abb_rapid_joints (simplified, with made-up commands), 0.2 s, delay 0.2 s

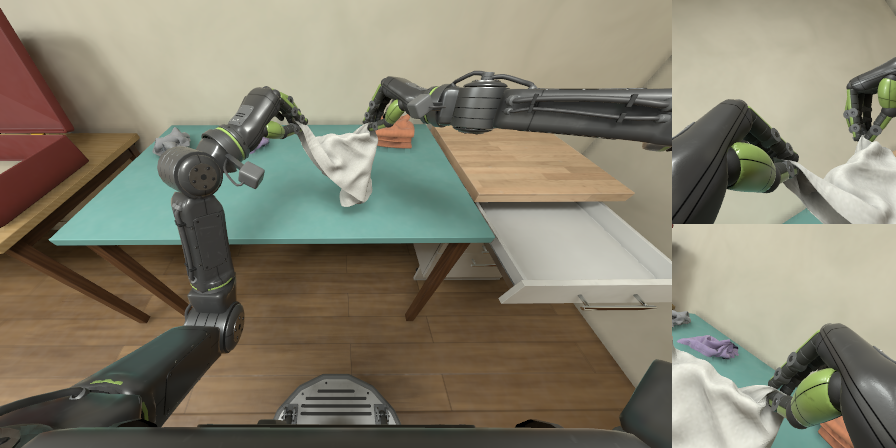R joints -57 138 58 99 37 -10 91, 612 -76 1093, 42 49 -76, 72 33 61, 0, tips 14 32 124, 22 47 124, 4 48 126, -13 47 122, -28 49 110. L joints 36 3 -3 121 36 -62 -3, 548 72 1116, 68 -54 -49, -47 19 -86, 0, tips 15 -40 125, 21 -50 126, 4 -50 127, -13 -47 122, -28 -49 109. Torso joints 345. Base. Head 0 48. Camera 102 -1 1312, 67 0 -74, 0 -100 0
T_ROB_R: MoveAbsJ [-57.1,138.1,57.8,98.9,37.5,-10.4,90.5], v10, fine, tool0;
T_ROB_R: g_MoveTo 0.0;
T_ROB_R: Set_thumb [13.6,32.4,124.1];
T_ROB_R: Set_index [21.6,46.9,124.5];
T_ROB_R: Set_middle [4.0,47.9,125.6];
T_ROB_R: Set_ring [-12.8,47.3,121.8];
T_ROB_R: Set_little [-27.8,48.6,109.6];
T_ROB_L: MoveAbsJ [36.2,2.7,-3.4,121.5,36.4,-61.6,-2.6], v10, fine, tool0;
T_ROB_L: g_MoveTo 0.0;
T_ROB_L: Set_thumb [14.6,-40.2,125.0];
T_ROB_L: Set_index [20.9,-50.2,125.6];
T_ROB_L: Set_middle [4.1,-50.0,127.0];
T_ROB_L: Set_ring [-12.5,-47.4,122.0];
T_ROB_L: Set_little [-27.9,-49.3,109.5];
Set_torso [344.7];
Set_base [0.0,0.0,0.0];
Set_head [0.1,47.9];

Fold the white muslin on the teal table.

T_ROB_R: MoveAbsJ [-58.9,140.4,56.6,94.8,39.4,-3.4,91.4], v100, fine, tool0;
T_ROB_R: Set_thumb [16.3,48.9,119.0];
T_ROB_R: Set_index [19.8,37.5,120.3];
T_ROB_R: Set_middle [4.6,42.0,122.4];
T_ROB_R: Set_ring [-12.8,47.5,121.8];
T_ROB_R: Set_little [-27.8,49.4,109.5];
T_ROB_L: MoveAbsJ [52.5,12.4,-8.1,113.8,40.8,-71.2,12.7], v400, fine, tool0;
T_ROB_L: Set_thumb [17.3,-59.6,117.7];
T_ROB_L: Set_index [19.8,-39.5,121.4];
T_ROB_L: Set_middle [4.7,-41.9,123.0];
T_ROB_L: Set_ring [-12.5,-47.7,122.0];
T_ROB_L: Set_little [-27.7,-50.2,109.4];
Set_torso [345.6];
